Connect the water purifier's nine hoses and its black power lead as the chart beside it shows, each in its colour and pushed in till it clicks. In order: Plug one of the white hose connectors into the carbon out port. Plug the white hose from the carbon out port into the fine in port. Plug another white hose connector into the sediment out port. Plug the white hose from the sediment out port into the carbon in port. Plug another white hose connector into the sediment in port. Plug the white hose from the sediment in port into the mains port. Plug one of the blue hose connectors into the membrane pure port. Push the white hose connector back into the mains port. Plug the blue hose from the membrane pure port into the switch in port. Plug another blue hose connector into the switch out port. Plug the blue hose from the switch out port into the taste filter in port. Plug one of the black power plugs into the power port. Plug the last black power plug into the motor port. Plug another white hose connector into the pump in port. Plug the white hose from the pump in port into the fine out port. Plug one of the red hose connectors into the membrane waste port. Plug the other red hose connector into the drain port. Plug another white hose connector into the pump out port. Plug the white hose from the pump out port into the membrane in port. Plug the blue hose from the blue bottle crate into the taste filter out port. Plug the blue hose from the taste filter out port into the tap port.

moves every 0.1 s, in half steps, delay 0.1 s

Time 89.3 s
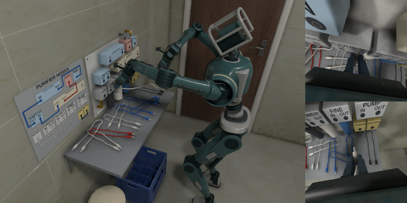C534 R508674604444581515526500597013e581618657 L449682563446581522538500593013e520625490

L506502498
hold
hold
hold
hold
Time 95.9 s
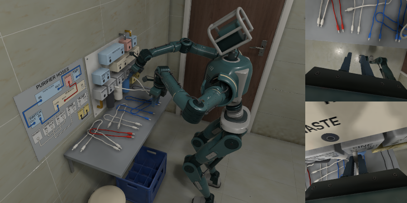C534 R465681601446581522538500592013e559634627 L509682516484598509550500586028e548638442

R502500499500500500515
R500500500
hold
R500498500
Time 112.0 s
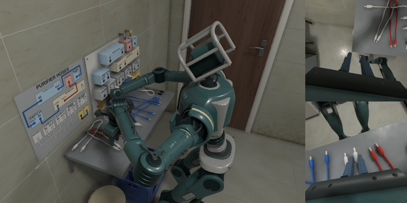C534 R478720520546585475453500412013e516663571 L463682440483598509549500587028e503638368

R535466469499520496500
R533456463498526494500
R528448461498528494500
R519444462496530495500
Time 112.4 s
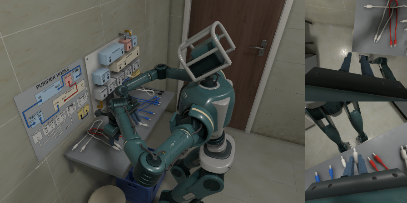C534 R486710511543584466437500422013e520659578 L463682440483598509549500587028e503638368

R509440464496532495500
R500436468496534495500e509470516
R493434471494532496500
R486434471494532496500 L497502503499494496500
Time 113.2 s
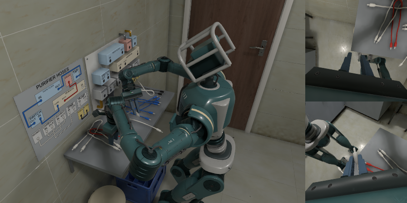C534 R483683499526578443409500458013e522649582 L462683443489599504541501591028e500635371

R463428478493534499500e500464496 L488512524494472481500
R461428479493534499500e502466495 L489514526496470478500
R461428479493534499500e501462491 L489512526496472478500
R464426480494534500500 L490512528496472480500
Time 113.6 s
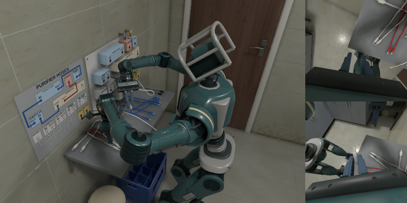C534 R475667495512575435402500483013e522641581 L460686448504600499521500598028e492628380

R465424482494532500500 L490512528498472479500
R468422485494530500500 L490512528500470478500
R473422487496528501500 L490512528500470478500
R478424489496524501500e507452486 L490512528502472478500
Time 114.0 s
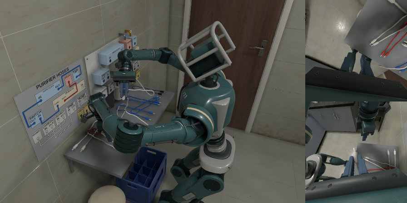C534 R467649491494571430400500508013e523631578 L457688454522598500497500600028e484626391

R482428492496520501500e509454486 L488510530502472478500
R485432495496516501500e507460486 L488510530504472479500e477520524
R490436496498514501500 L488510530504472479500e478526522
R492438497498512501500 L488512529506470478500e482522520
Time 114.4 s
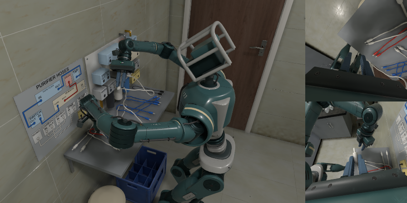C534 R464635490486570429402500520013e524624576 L455690460535593508479500598028e480628395

R495440498498510501500 L487510531507470480500
R496442501498510501500 L487510531509472479500
R498446501498508501500 L487510533510472481500
R499448498498506501500 L485510534512470480500
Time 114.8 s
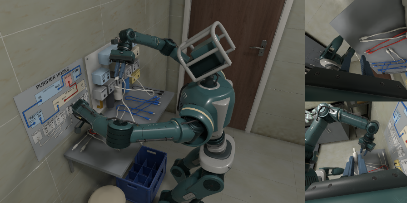C534 R463621489480568430404500528013e526616572 L452693468548585523456500590028e476634400

R499448498498506501500e508470482 L485508534512470482500e489534504
R498446501500508500500 L485510532512472482500
R498448501500508500500 L485510532512472482500
R497448499498508501500 L484508530513474484500
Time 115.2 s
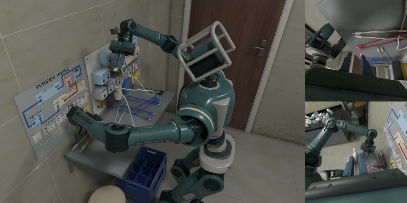C534 R463610489476568430405501533013e527610567 L448695475552575541437501578028e474640402

R498448501498508501500 L487506527513476488500e497536493
R498456501499506503500 L490504519510482492500e500536489
R499466498501504502500 L494504511508488493500
R500478500500502500500 L495502509505494496500
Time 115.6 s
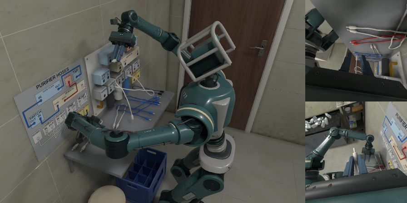C534 R463600489473567431407500537013e529606563 L446696479551568553427500569028e474646401

R500488500500502500500 L498502505502496499500e499510498
R498494501 Le499508498
L500500500
R500500500
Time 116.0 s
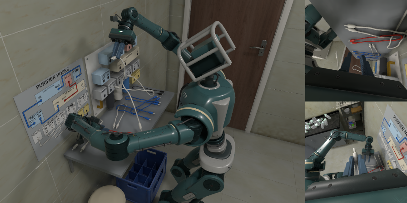C534 R463599489472567431407500538013e529605562 L446696480550567555426500567028e474648400

hold
hold
hold
hold
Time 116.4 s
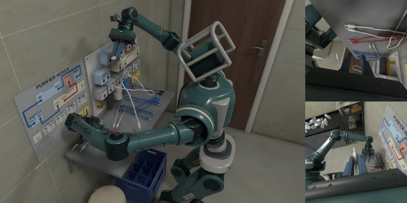C534 R463599489472567431407500538013e529605562 L446696480550567555426500567028e474648400

hold
hold
hold
hold
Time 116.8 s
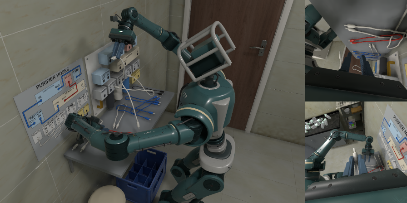C534 R463599489472567431407500538013e529605562 L446696480550567555426500567028e474648400

hold
hold
hold
hold
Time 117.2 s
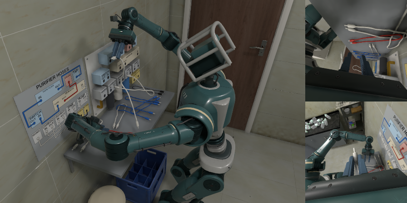C534 R463599489472567431407500538013e529605562 L446696480550567555426500567028e474648400

hold
hold
hold
hold
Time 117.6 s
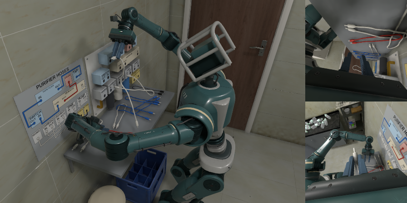C534 R463599489472567431407500538013e529605562 L446696480550567555426500567028e474648400

hold
hold
hold
hold
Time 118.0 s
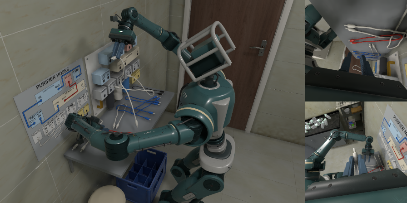C534 R463599489472567431407500538013e529605562 L446696480550567555426500567028e474648400

hold
hold
hold
hold
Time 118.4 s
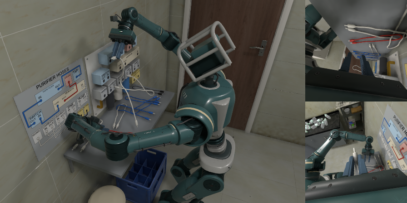C534 R463599489472567431407500538013e529605562 L446696480550567555426500567028e474648400

hold
hold
hold
hold
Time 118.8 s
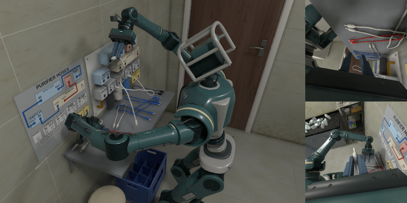C534 R463599489472567431407500538013e529605562 L446696480550567555426500567028e474648400

hold
hold
hold
hold
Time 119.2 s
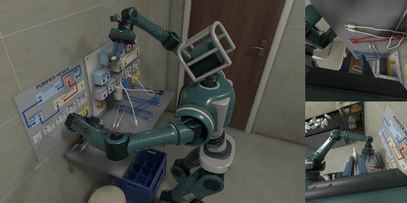C534 R463599489472567431407500538013e529605562 L446696480550567555426500567028e474648400

hold
hold
hold
hold
hold
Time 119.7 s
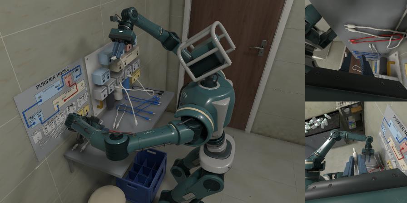C534 R463599489472567431407500538013e529605562 L446696480550567555426500567028e474648400

hold
hold
L515504505499500496500
L530510512497498493500
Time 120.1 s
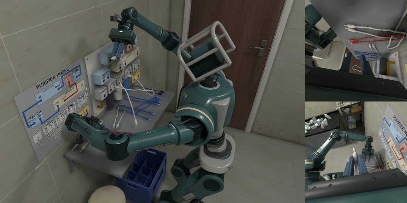C534 R463599489472567431407500538013e529605562 L446696480550567555426500567028e474648400

L543516517494496490500
L555518519492496486500
L568522525491496482500
L574524529490496480500
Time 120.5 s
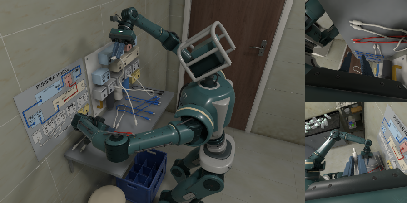C534 R463599489472567431407500538013e529605562 L456699484555565553425510565028e474649399

L570522530491496484500
L559516530493496488500
L543510528494498491500
L529504525e493496516
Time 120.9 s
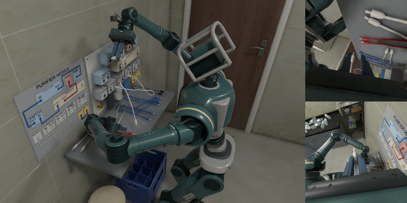C534 R463599489472567431407500538013e529605562 L470704490560562550425522562028e474650400

L516502517499500498500e496496510
L508500510e498498505
Le499500503
hold
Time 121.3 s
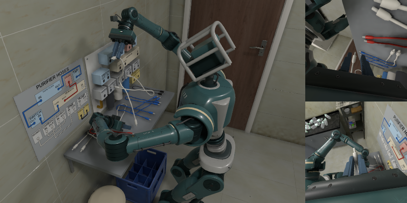C534 R463599489472567431407500538013e529605562 L474704494561562550425524562028e473650402

hold
L509500512
L520500522501500502500
L528500532500500504500
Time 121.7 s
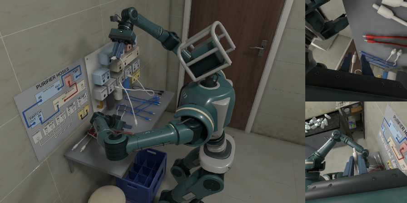C534 R463599489472567431407500538013e529605562 L475704496561562550425524562028e472650403

L531498535
L527498530
L520500522501500502500
L512500514
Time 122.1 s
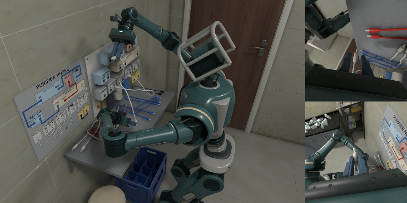C534 R463599489472567431407500538013e529605562 L481704502560563550425522562028e471649406

L506500509
hold
hold
hold
L507502506
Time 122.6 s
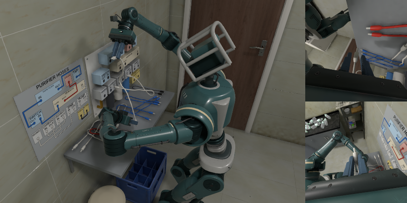C534 R463599489472567431407500538013e529605562 L482704503559563550425522562028e471649407

L512502514
L513502516e496496512
L511502513e497494510
Le499496507
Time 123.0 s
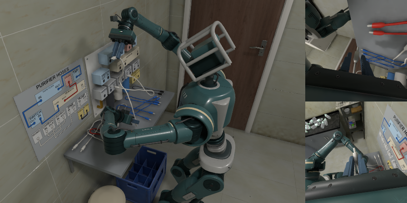C534 R463599489472567431407500538013e529605562 L484704506559563550425522562028e470649409

hold
hold
hold
L500500500502500499472
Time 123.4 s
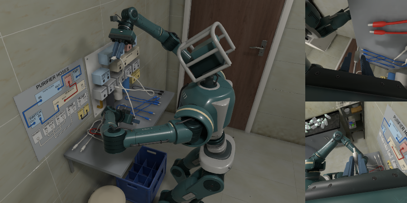C534 R463599489472567431407500538013e529605561 L485704506559563550425522562028e470648409

hold
hold
hold
hold
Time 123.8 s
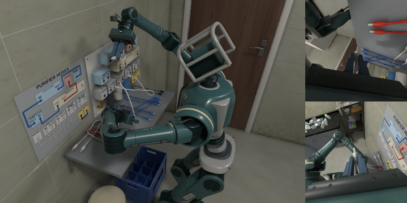C534 R463599489472567431407500538013e529605561 L485704506560563550425522562013e470649409

hold
hold
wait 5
R501512514502506499500e510498524 L500498500495506504500
R503526529502514499500e517500547 L500496500493512509500
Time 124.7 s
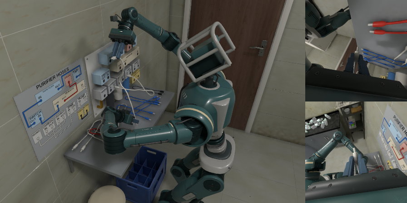C534 R463600490471567432408500539013e530605563 L484704506560564549426522563013e470648410

R506540547503520497500e527506562 L499492503490516513500
R507552560505524496500 L498492501489520515500
R508560568507530497500 L498490501486524519500
R511566575507534495500 L500488500485528521500
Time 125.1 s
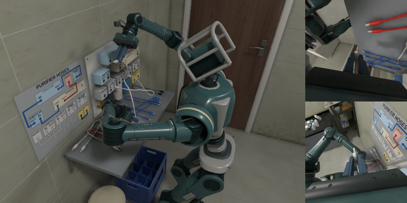C534 R464608500462569439415500552013e534606573 L484703506559572537432520570013e469644414

R511568582507534495500e554508565 L498488501485528523500
R511568582507534495500 L496488501487528522500
R512568579507536495500 L496486500488528524500
R512568579506536493500 L494486500488528524500
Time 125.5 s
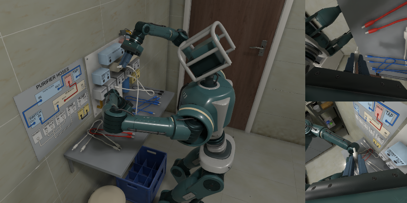C534 R466625519449573455434500575013e547609590 L483700506549586515446517583013e469635426

R513568581506536493500 L494486502491528525500
R511568582504536494500e546510535 L495486504491528525500
R513568581504536494500e544510530 L494486502493528526500
R515568580503534492500e541512527 L493486503493528526500
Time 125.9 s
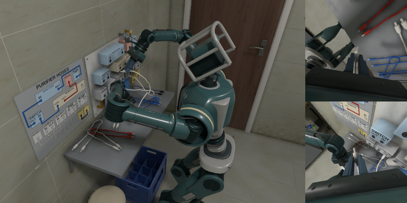C534 R468638534443576469453501588013e555612597 L482697507536593501460515591013e470630432

R515570580503534492500 L493486503495528526500
R515568580503536492500 L491484506496526527500
R515568580503536492500 L491484506496526527500
R515568580503536492500 L491484506498528527500
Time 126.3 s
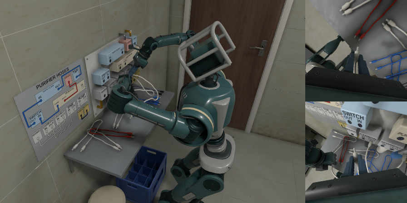C534 R471653551442580486477501597013e563615603 L480694507516598492476511597013e473623438

R517568579503536492500e526518517 L492484507500528528500e519466514
R517568579501534493500e524518516 L492482507500526528500e520464512
R517566579501534493500e519520516 L492482507502526527500e518468508
R511566577501534493500e511522513 L490482508504526526500
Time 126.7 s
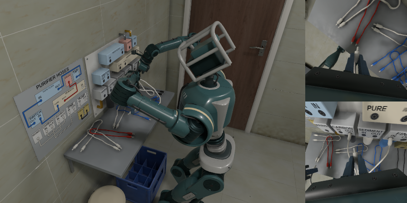C534 R475669571445584503506501600013e569621608 L478690509491599491497508600013e477615442

R492558566500530494500e494518507 L491482510505526528500
R474546553500524496500e476510499 L492482512505526528500
R467528537501514497500 L491482510507526527500
R470514521500508500500 L491480510509526527500
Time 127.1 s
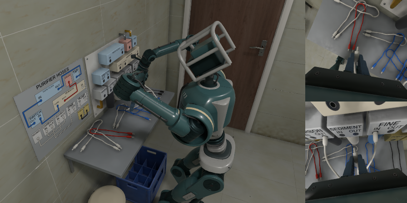C534 R471680583450586512524500597013e566624608 L476687511470595499515506599013e480609442

R480506508500504500500 L494478511510526526500
R488502503 L494478513512526525500
R496502501 L494478513512526525500
L494480513512526525500
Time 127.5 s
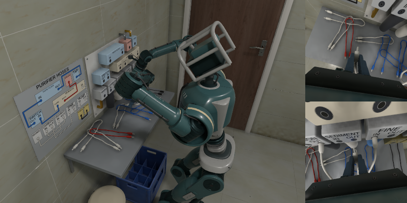C534 R468681584450586513526500597013e563624607 L475682514453587514533503594013e483606439

L496480512513524523500
L496482510513520521500
L497486508510516515500
L499490507509512512500
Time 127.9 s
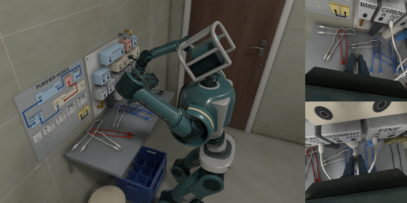C534 R468681584450586513525500597013e563624607 L474679516445578528546501589013e483604436

L500494504
L498498501501502502500
L500500500
hold
hold
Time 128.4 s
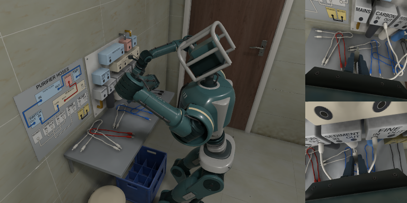C534 R468681584450586513525500597013e563624607 L474678517443575532550500587013e483604434

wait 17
R496498501500504500500
R490498502500508500500
R488498503500510500500
R488498503500510500500
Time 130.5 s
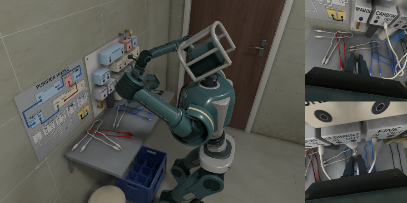C534 R467680584451586514528500596013e562624607 L474678517443575532550500587013e483604434

R489496504500510500500
R489498504502510499500
R488498503502508499500
R486498503500506500500
